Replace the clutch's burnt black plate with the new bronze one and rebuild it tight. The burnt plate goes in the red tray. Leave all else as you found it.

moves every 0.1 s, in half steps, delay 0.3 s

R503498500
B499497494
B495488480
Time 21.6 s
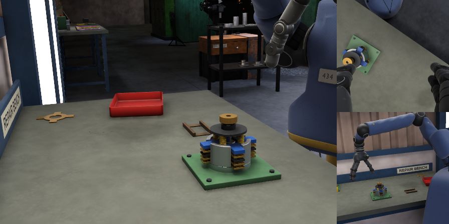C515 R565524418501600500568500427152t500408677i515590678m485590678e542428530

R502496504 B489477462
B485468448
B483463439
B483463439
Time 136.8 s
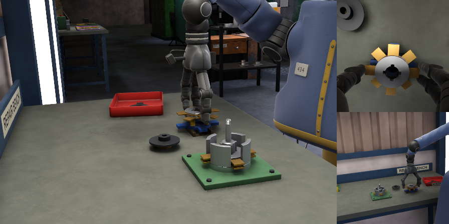C515 R519568513500600500478500598111t500431677i515564678m485564678e503444616

R502484501
R503488499
hold
hold
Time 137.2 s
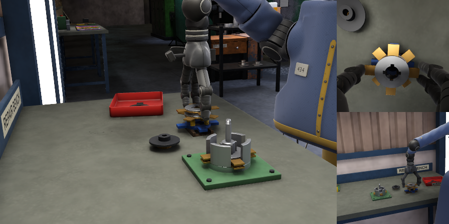C515 R519566513500600500478500598111t500431677i515563678m485564678e503443617

R504496500
hold
hold
R503484499
R502470496e510486506
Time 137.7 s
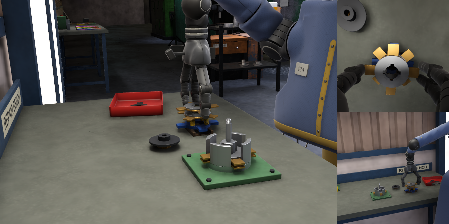C515 R519565513500600500478500598111t500431677i515563678m485564678e504443617

R504450484e519478501
R510436471e526474489
R512432444e532474464
R517440423e534478438
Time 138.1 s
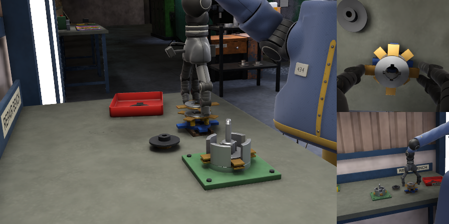C515 R519562512500600500478500598111t500431677i515563678m485564678e506440618

R517456405e533486420
R519470402e529494413
R518482397e529502408
R521488396e530508406
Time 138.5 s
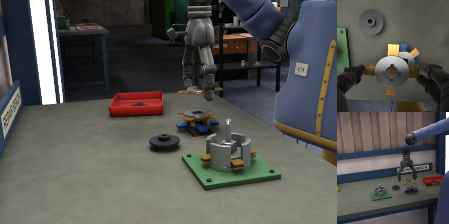C515 R521550502500600500478500598111t500431677i515564678m485564678e512436610

R519494395e531512404
R521496396497498501500e532514405
R521500396
R520502398
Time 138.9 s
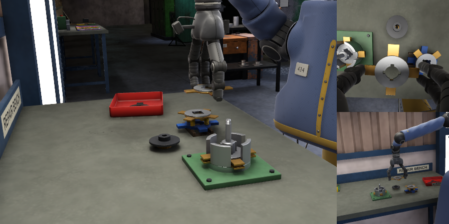C515 R524546481500600501479499598111t500431677i515563678m485564678e519435591

R518504404
R516510414
R512520440
R507530466
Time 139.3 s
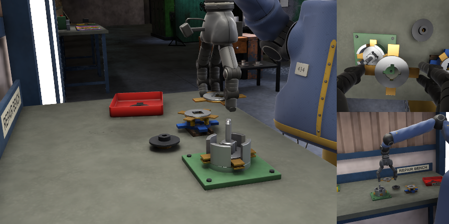C515 R529547457500600500478500597111t500431677i515563678m485564678e529440566

R503542486
R501550498
R501546503
R502530501
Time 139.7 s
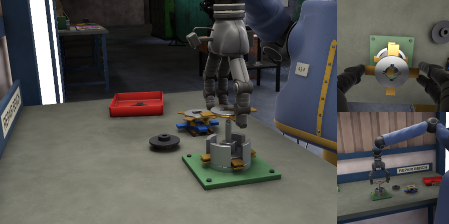C515 R531552445500600500478500597111t500431677i515563678m485564678e531445557

R504512502
R504500502
R502496501
hold
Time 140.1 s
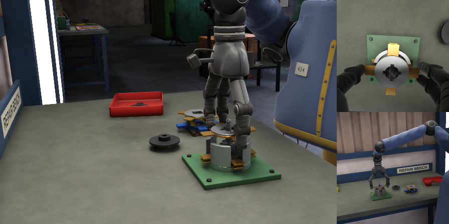C515 R531562445500600500478500597111t500431677i515563678m485564678e527449556

hold
hold
hold
hold
R501496503
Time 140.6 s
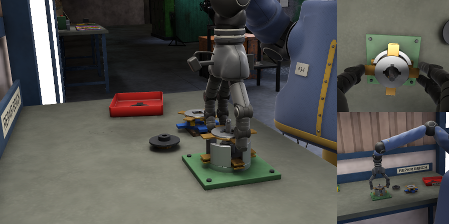C515 R531562445500600500478500597111t500431677i515563678m485564678e527449556

hold
R502496501
hold
R503498499500498500500
R503500499
R502502501500498500500
R502504501
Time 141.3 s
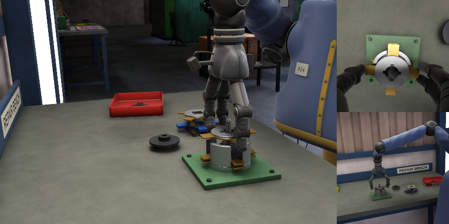C515 R531562445500600500478500597111t500431677i515563678m485564678e527449556

R502506501
R502508501
R502508501
R502510501
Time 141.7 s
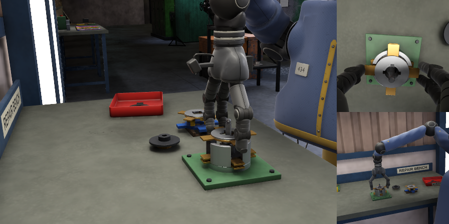C515 R530563445500600500476500597111t500431677i515563678m485564678e527449556

R502512501
R502514501
R502514501
R503514499
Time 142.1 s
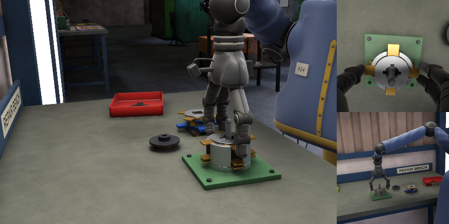C515 R530566445500600500476500597111t500431677i515563678m485564678e526451555

R503512499
R502508501
R502504501
hold
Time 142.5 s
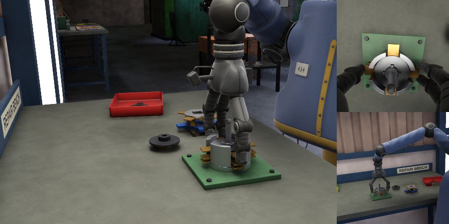C515 R530570445500600500476500597111t500431677i515563678m485564678e524453554

hold
Rt500507500i500495500m500495500
R502496501t500502500i500498500m500498500
Rt500499500i500501500m500501500
R502492501t500498500i500502500m500502500
R504484502t500497500i500503500m500504500
R504472502t500496500i500504500m500504500
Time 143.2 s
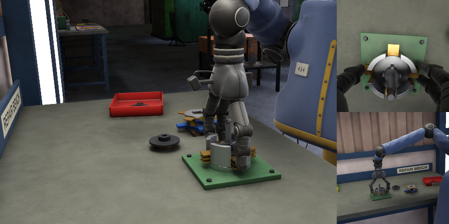C515 R530571445500600500476500597113t500429677i515564678m485564678e524454554

R502452501t500494500i500509500m500509500
R503432499t500496500i500508500e530466506
R503422499
R504424502
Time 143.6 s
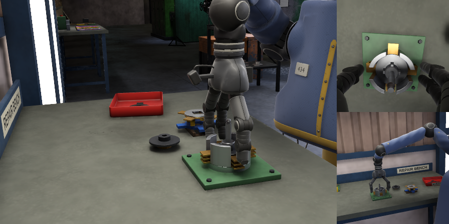C515 R531567445500600500476500597120t500426677i515568678m485568678e525452555

R500440511502502501500
R496458524502508501500
R492474551500518500500t500501500
R489482575500526500500
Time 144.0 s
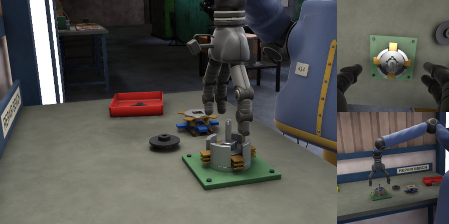C515 R531551446500600500477500597129t500423677i515574678m485575678e532443559

R485488593500532500500
R486492602500534500500
R485496606500536500500
R487496605501536498500
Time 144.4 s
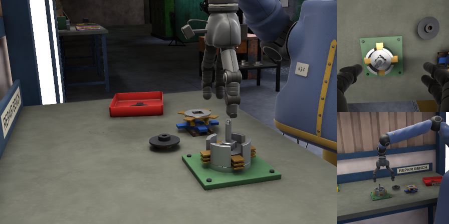C515 R528547460499600499494500600129t500424677i515574678m485575678e524440572

R485500604503536499500e454504591
R485502604503536499500e461504590
R486510602503536499500e461510590
R486518602503536499500e459518589
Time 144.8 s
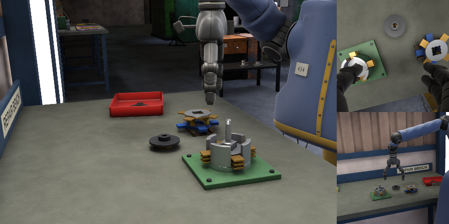C515 R525546479500600499517501599129t500424677i515574678m485575678e515440588

R486532596503534499500e458526582
R488544586503530499500e458532571
R492556562502522501500e460536544
R498562536502514501500e466536520
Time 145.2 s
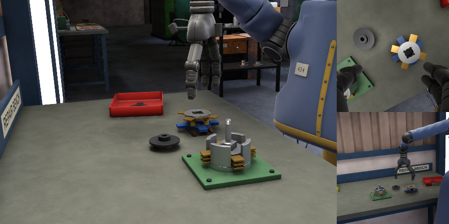C515 R521551504500600499545501590129t500424677i515574678m485575678e504443612

R501552513e476530501
R501536503e484522496
R503516499e490512498
R504502500500500500500e495506502
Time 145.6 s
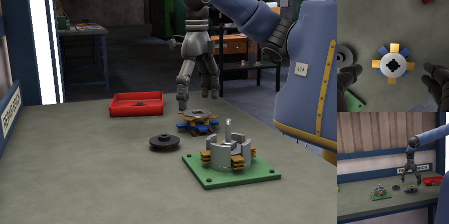C515 R519563513499600500555501584129t500424677i515574678m485575678e498450618

Re497502503
hold
hold
hold
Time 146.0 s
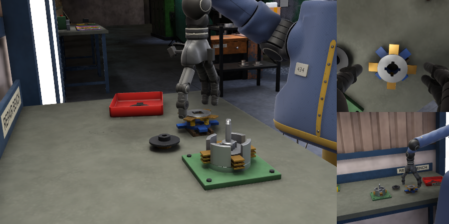C515 R519565513500600500555500584129t500424677i515574678m485575678e497451618

hold
R503498497
hold
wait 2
R502508501
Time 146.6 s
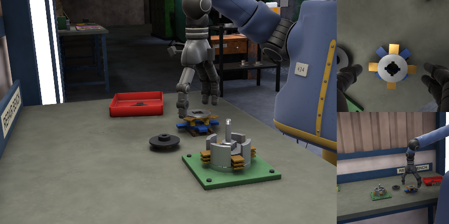C515 R519565513500600500555500584129t500424677i515574678m485575678e497451618

R502520501500502500500
R503526499
R503522499
R503512499
hold
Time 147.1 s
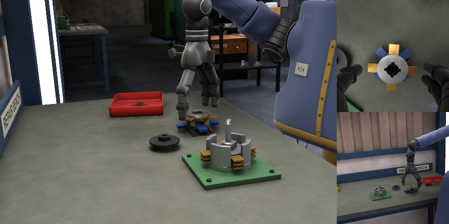C515 R519567513500600500555500583129t500424677i515574678m485575678e496452617

R504498500
hold
hold
hold
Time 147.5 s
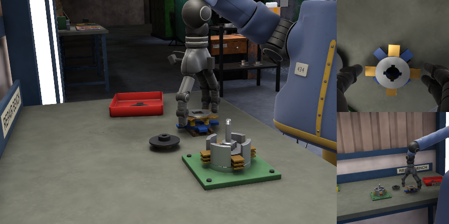C515 R519571513500600500555500583129t500424677i515574678m485575678e495454616

Rt500509500i500492500m500492500
Rt500512500i500488500m500489500
Ri500488500m500489500
Rt500499500i500488500m500488500
Ri500499500m500499500
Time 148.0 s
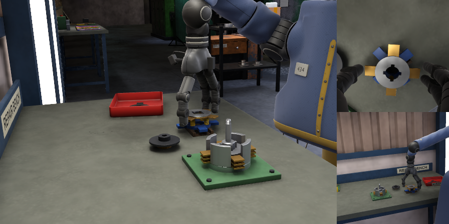C515 R519571513500600500555500583116t500430677i515568678m485568678e495454616

Rt500503502i500499501m500499501
Rt500510502i500499501m500499501
hold
R503498499t500510500i500492500m500492500
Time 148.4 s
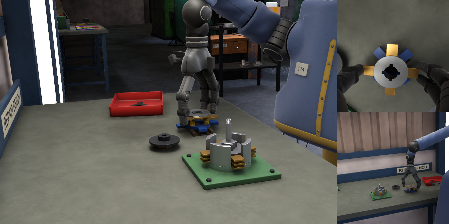C515 R519571513500600500555500583113t500428676i515563678m485564678e495454616

Ri500491500
R503496499
R503492499
R503488499i500493500
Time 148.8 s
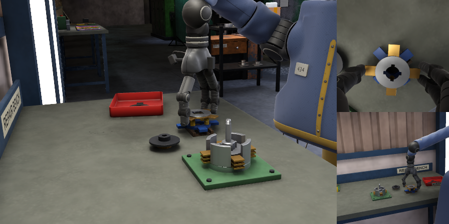C515 R519571513500600500555500583111t500431677i515564678m485565678e495454616

R503484499
R503484499
R503486499
R503488499
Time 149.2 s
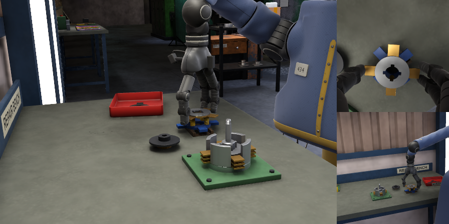C515 R519569513500600500555500583111t500431677i515564678m485564678e495453616

hold
hold
hold
hold
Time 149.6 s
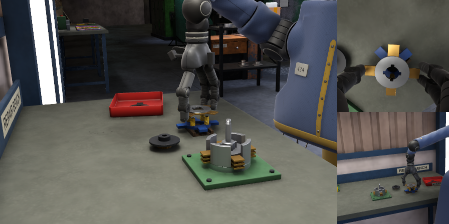C515 R519567513500600500555500583111t500431677i515564678m485564678e496453617

R503484499
R503468497500498500500
R505446487500496500500e521472502
R508432475500492500500e530464491
R512426449500482500500e536462465
R516434424502474501500e540466441
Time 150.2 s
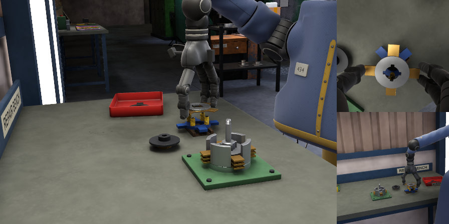C515 R519564512500600500555500584111t500431677i515564678m485564678e498450617

R517448405501470503500e542472420
R518466397499466502500e543482412
R519478395500464500500e542488409
R519486395500464500500e541494405
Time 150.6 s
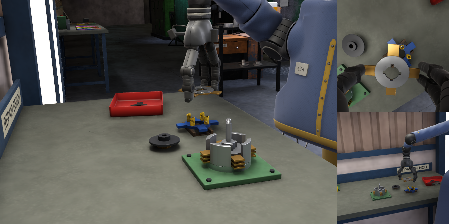C515 R521551503500600500545500589111t500431677i515564678m485564678e504443610

R520492394499464502500e543498405
R520498394497464501500e546504404
R520500394497464501500e550506406
R519500395497464501500
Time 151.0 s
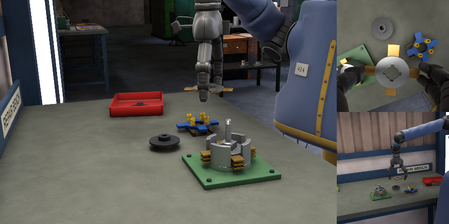C515 R525546479500600501517499598111t500431677i515564678m485564678e517440585

R521504403499466502500
R518510414499470502500
R512520438497480501500
R506528466497488501500
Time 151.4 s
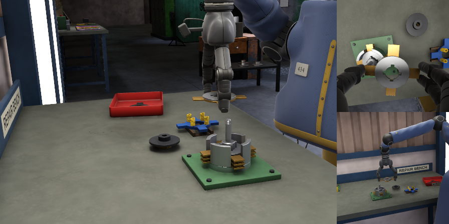C515 R529547456500600501491499600111t500431677i515564678m485564678e528441565

R503544488
R503552497
R502548501
R502532501
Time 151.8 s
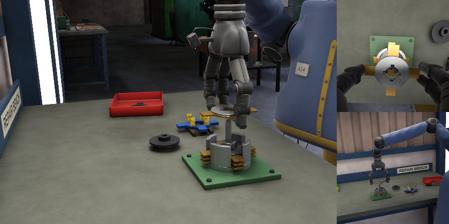C515 R531551445500600501478499598111t500431677i515564678m485564678e532444557

R502514501
hold
hold
hold
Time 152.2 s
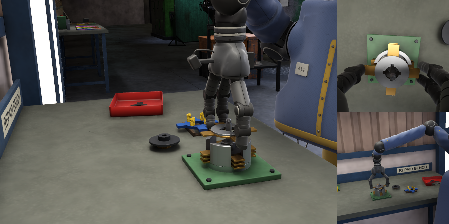C515 R531562445500600500477500597111t500431677i515564678m485564678e528449555

R502496501
hold
R503496503
hold
R501496503
hold
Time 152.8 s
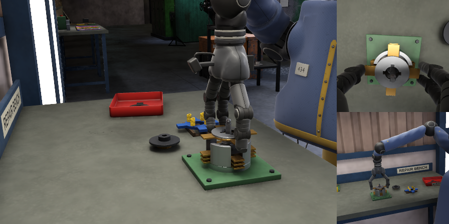C515 R531562445500600500478500597111t500431677i515564678m485564678e528449555

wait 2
R502498501500498500500
R502500501500496500500
R502504501
R503506499
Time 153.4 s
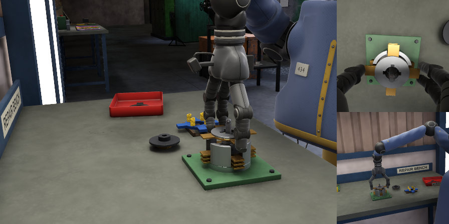C515 R531562445500600500477500597111t500431677i515564678m485564678e527449556

R503506499
R502508501
R502510501
R502510501
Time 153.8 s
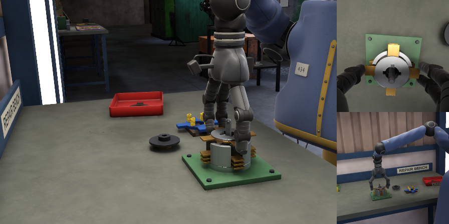C515 R530564445500600500476500597111t500431677i515564678m485564678e527450555

R502512501
R504514502
R502512501
R502506501
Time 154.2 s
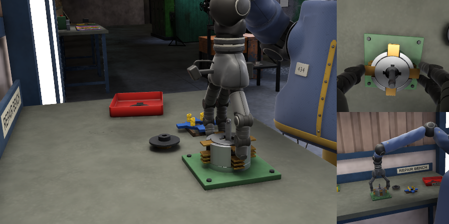C515 R530567445500600500476500597111t500431677i515564678m485564678e526452555

hold
hold
Rt500507500i500495500m500495500
Rt500502500i500498500m500498500
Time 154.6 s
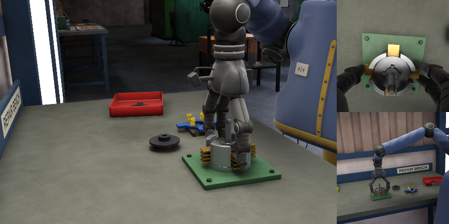C515 R530569445500600500476500597111t500431677i515564678m485564678e525453554

R502496501t500499500i500501500m500501500
R502492501t500498500i500502500m500502500
R502482501t500497500i500503500m500503500
R503468499t500496500i500505500m500504500
R503444499t500493500i500509500m500508500
R502428501t500496500i500508500m500507500
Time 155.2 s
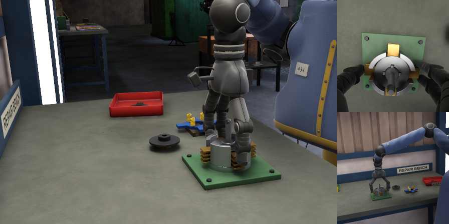C515 R530569445500600500476500597114t500429676i515565678m485566678e525453555

R504424502m500505500
R502432505
R498450527e510470528
R492468555
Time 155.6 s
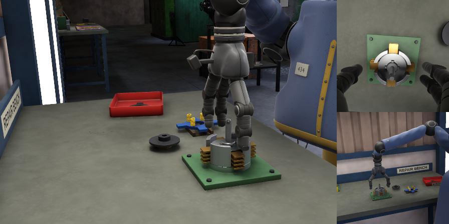C515 R530559445500600500476500597128t500423677i515573678m485573678e528448556

R487480585500502500500
R483486603
R482492612501502498500
R484496612501502498500
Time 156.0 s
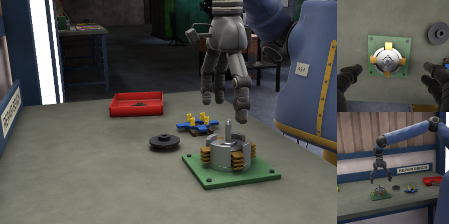C515 R529548453499600500476500597129t500423677i515575678m485574678e528439568

R486498613
R484500612502502501500e466490598
R484508612503504499500e469494596
R485518611
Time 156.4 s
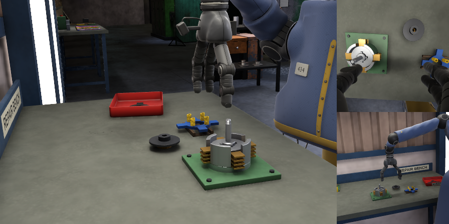C515 R525547476500600499478501597129t500423677i515575678m485574678e518436590

R485532604
R487548594502502501500
R491564570
R495572543e468532519
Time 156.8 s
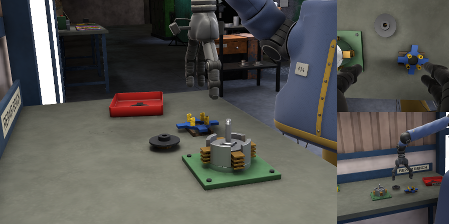C515 R521549500500600499479501598129t500423677i515575678m485574678e510437612

R501560518
R503538503
R503518499
hold
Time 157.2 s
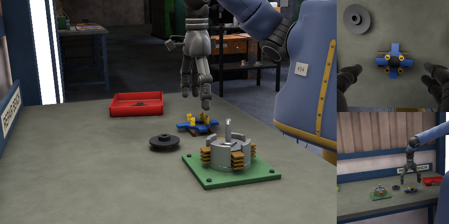C515 R519561512500600499480501598129t500423677i515575678m485574678e505441618

hold
hold
hold
hold
